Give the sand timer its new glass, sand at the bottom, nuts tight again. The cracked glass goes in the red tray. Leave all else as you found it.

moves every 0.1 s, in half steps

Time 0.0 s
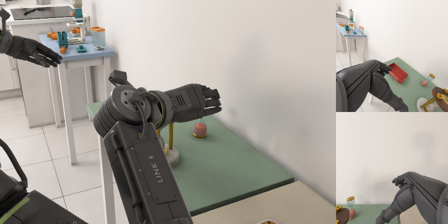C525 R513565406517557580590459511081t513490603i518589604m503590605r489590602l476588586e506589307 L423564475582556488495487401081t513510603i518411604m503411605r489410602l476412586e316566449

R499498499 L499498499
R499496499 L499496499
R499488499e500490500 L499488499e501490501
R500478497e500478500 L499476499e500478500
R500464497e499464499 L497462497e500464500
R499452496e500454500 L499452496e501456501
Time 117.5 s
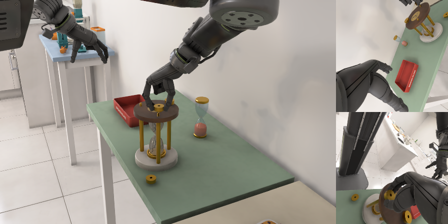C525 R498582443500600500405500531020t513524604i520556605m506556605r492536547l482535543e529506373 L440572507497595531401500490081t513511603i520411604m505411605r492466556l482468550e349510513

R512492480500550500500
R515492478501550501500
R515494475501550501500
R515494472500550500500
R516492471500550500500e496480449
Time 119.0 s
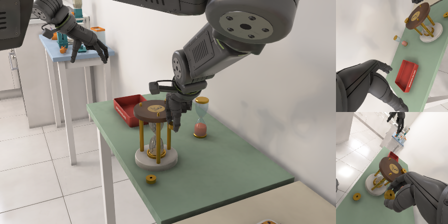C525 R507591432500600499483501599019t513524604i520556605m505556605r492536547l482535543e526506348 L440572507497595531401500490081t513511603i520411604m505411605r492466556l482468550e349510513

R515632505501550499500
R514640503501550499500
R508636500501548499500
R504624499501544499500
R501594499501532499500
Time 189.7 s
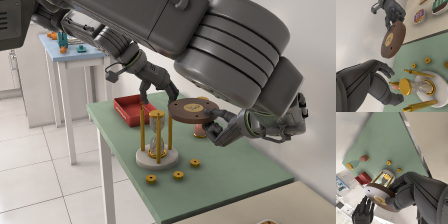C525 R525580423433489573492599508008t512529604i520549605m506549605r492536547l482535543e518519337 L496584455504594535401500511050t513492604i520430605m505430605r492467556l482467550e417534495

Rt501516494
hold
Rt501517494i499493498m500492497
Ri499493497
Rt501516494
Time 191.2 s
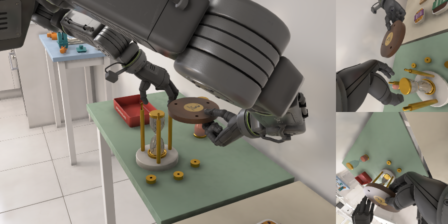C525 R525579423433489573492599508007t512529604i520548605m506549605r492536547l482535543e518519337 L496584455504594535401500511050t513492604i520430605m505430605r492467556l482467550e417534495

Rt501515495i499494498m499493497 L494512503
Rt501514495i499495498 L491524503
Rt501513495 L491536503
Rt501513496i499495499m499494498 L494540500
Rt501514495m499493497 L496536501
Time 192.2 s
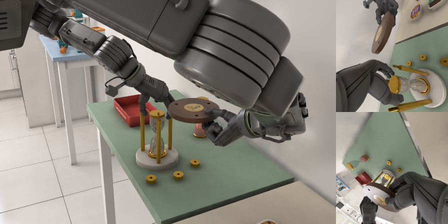C525 R525579423433489573492599508008t513528604i520549605m506549605r492536547l482535543e518519337 L495593455504594535401500511050t513492604i520430605m505430605r492467556l482467550e415538493

Rt501513496i499495499m499494498
Rt501514495m499493497
Rt501513495m499494497 Lt500494500i500505500m500505500
Rt500511496i499496498m500495498
Rt500509497m500496498 Li500505500m500505500
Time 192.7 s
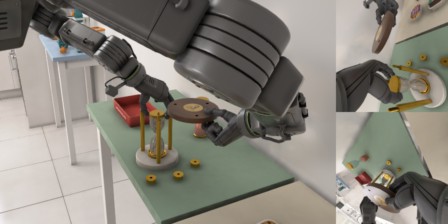C525 R525579423433489573492599508008t512528604i520549605m505549605r492536547l482535543e518519337 L495593455504594535401500511041t513488604i520434605m505434605r492467556l482467550e415538493

Rt501511496m500495498 Lt500496500i500505500m500504500
Rt501515495i499493498m500493497 Lt500496500i500505500m500504500
Rt501519493i499491497m500491496 Lt500501500i500499500m500504500
Rt502521492m499490496 Lt500497500i500501500m500501500
Rt502519492 Lt500491499i500503500m500502500r500499498l500500498
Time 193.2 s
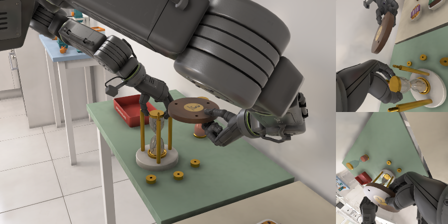C525 R525579423433489573492599508007t513529604i520549605m505549605r492536547l482535543e518519337 L495593455504594535401500511038t513487605i520436605m505437605r492467556l482467550e415538493

Rt501517493i498493497m499491496 Lt501488498i500505499m500503499r500500497
Rt501515495i499494498m500493497 Lt500492499i500504499m500503499l501500498
Rt501513495m500494497 L497494500t500491499i499506499m500505499r500500498l501499498
Ri499495498 L497486500r500500498
Rt500511497m500495498 L497470500r500500498l500500498
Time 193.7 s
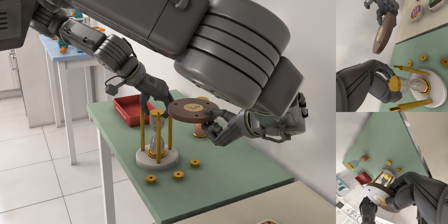C525 R525579423433489573492599508008t512528604i520549605m504548605r492536547l482535543e518519337 L495592455504594535401500511036t513486605i520437605m505437605r492466552l483466547e415538494

Rt501512496 L497454500e510476513
Rt501517494i499493498m500493497 L496440504t501489499r500500498l500500498
L496434510t501489498r500500498
Rt501516494 L494442525t501488498m500506498r500500498l500499498
Rt501515495 L492460546t501487497i499506499r500499498
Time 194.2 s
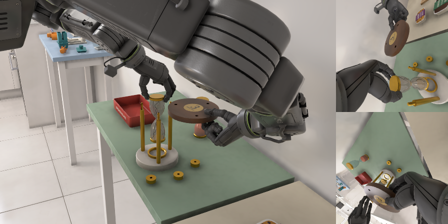C525 R525579423433489573492599508007t512529604i520549605m505549605r492536547l482535543e518519337 L495580458504594535401500511036t513486605i520437605m505437605r492466549l482466544e416533497

Rt501513495i499494498m500494497 L488480566t501487498
Rt500512496i499495498m500494498 L485490580l500499499
Rt500511496m500495498 L482496589r500499499
Ri499496498 L476500594500498500500e449476540
Ri499496499 L471502600500496500500e444474540
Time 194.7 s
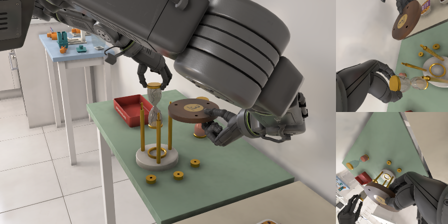C525 R525579423433489573492599508008t512528604i520549605m505549605r492536547l482535543e518519337 L492579475504594535401500511036t514485605i520437605m505437605r492465547l482465543e407528505

Rt501513495i499495498m500494497 L462504605500494500500e437476538
Rt501517494i499493498m499492497 L456506611500492500500e431478535
Ri499492497m499492496 L455506615500490500500e430478531
Rt502519493i499491497m499491496 L453506616500488500500e434478527
Ri499492497 L453506616500488500500e439478523
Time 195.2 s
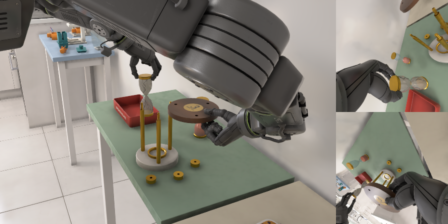C525 R525579423433489573492599508007t512529604i520549605m504548605r492536547l482535543e518519337 L484580498501594535400500505036t514485605i520437605m505437605r492465547l482465543e393523512

Rt501517494m500492497 L453508616501488499500t499487498r499499500e443480518
Rt501516494i498493498m500493497 L455508615501488499500
Rt501515495i498494498 L455508612501490499500
Rt501513495i499495498m500494497 L458508606500492500500
Rt501511496m500495498 L464506590
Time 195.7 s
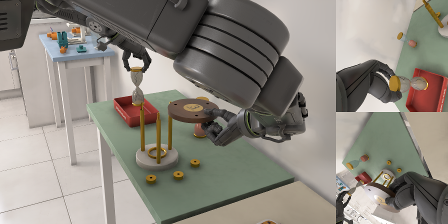C525 R525579423433489573492599508008t512529604i520549605m505549605r492536547l482535543e518519337 L475582521499594535400500498036t512485605i520437605m505437605r491464547l482465543e382520515

L473504564501496501500
Rt501514495m500494497 L482500539
Rt501517494i499493498m500492497
Rt501518493i498492497m500492496 L494498506
Rt502519493m500491496
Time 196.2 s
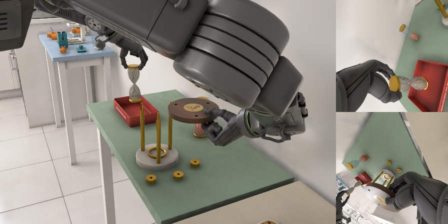C525 R525579423433489573492599508007t512529604i520548605m505549605r492536547l482535543e518519337 L473583528498594535400499496036t512485605i520437605m505437605r491464547l482465543e379518516

Rt502517493m500492496
hold
Rt501516494i499493498m499493497 L499500499
L500514494503500500500
Rt501517494m499492497 L500530489507500502500
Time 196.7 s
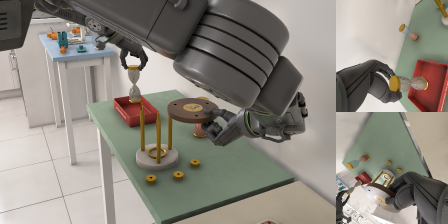C525 R525579423433489573492599508007t512529604i520549605m505549605r492536547l482535543e518519337 L473584528498593536400499496036t512485605i520437605m505437605r491464547l482465543e379518516

Rt501516494 L502546487510500502500
Rt501515495m500493497 L502552487508500503500t501487498
Rt501513496i499494498 L500550492
Rt501512496i499495498m500494498 L499544496
Rt501511496m500495498 L497532497
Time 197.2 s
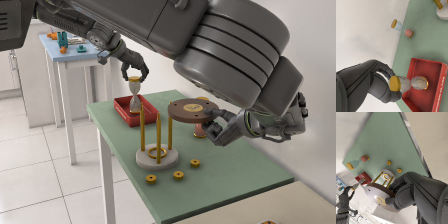C525 R525579423433489573492599508008t512528604i520549605m505549605r492536547l482535543e518519337 L473594526496592540400498496036t513485605i520437605m505437605r491464547l482465543e382524513

Rt501510497i500496499 L496522498
Rm500496498
Rt501512496i499495498m500495498
Rt500511496i499496498
hold
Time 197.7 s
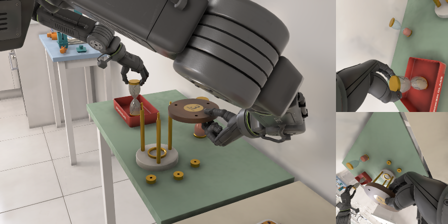C525 R525579423433489573492599508008t512528604i520549605m505549605r492536547l482535543e518519337 L473596526496592540400498496036t513485605i520437605m505437605r491464547l482465543e382526513

Rt501512496i499495499
Rt501516494i499493498m499492497
Rt502519493i498491497m499491496 L497500500t501494499i500503499m500503499
Lt501500500i500500501m500501500
Rt502517494i499493497 Lt500501500i500499500m500499500
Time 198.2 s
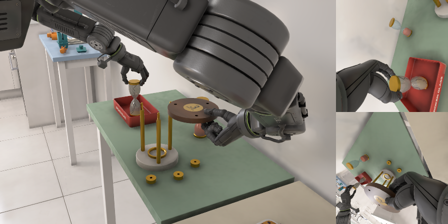C525 R525579423433489573492599508007t512529604i520549605m505548605r492536547l482535543e518519337 L473596526497592540400498496038t513487605i520437606m505437605r491464547l482465543e382526513

Rt501515495m500493497 Lt500501500i500498500m500498500
Rt501513496i499494498m500494498 L497490500t499502500i500498500m500497500e504488504
Rt501512496i499495499 L497470500t500503500i500497500m500497500
Rt501511497i499496499m500495498 L497450500t500508500i500492500m500492500r500500501l500501502
Rt501509497i499496499m500496498 L499440499t500511500i500488500m500489500r500502505l501502503
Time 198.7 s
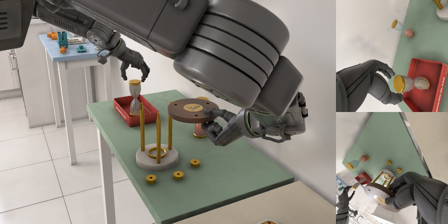C525 R525579423433489573492599508008t512528604i520549605m505549606r492536547l482535543e518519337 L473591526497592540400498496051t513493605i520430606m505429605r491464548l482466544e382523514

Rt500507498i499497499m500497499 L507446493500504500500r500501504l501502505
Rt500505498i499498499r500500501l500500501 L524460482500508500500l500500503
Rt500505499m500498499r500499502l500500502 L550478466500514500500t500501500r500500502l500500503
L578488448499518499500
Rt501510497i500496499m500496498 L596494436497520500500r500500502
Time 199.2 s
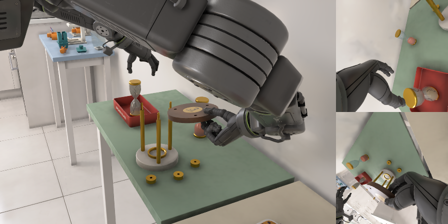C525 R525579423433489573493599508009t512527605i520549605m505549605r492535549l482535544e518519337 L482585520500592540400498504064t513499605i520422606m505423605r491466553l482467549e387521514

Rt501513496i500495499m500495498r500500499 L606496429496522498500r500500502e602500477
Rt501512496r500501499l500500499 L609500424496524498500l500500501e607498470
Rt501510496r500501498 L608504422496528498500e607500462
Rt500509497i499496498 L608508422496528498500r500501501
Rt500507498i499497499m500496499 L609510424496526498500
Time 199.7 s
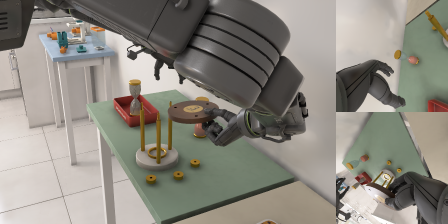C525 R525579423433489573492599508009t512528604i520549605m505549605r492536547l481535544e518519337 L506586505506593536402498522064t513499605i520422606m505423605r491466555l482467550e408521508

Rt501510497i499496498m499495498 L608512425497522497500l501500500
Rt501515495i499494498m499493497 L607514426497520497500
L592516437497518497500
Rt502516495i498493498m500493497l500500499 L571516452499518499500
L543512470499514499500
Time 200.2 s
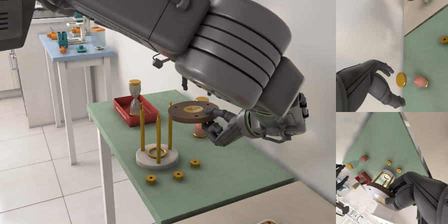C525 R525579423433489573492599508008t512528604i520549605m505549605r492536547l481535543e518519337 L526590492512594533407499536064t513499605i520422606m505423605r491466555l482467550e428523493

Rt502515495 L520506484
Rt501512496i499494498m500494498
Rt501510497i500495498m500495498
Rt501508497i500496498m500496498
Rt500507498i499497499m499496499
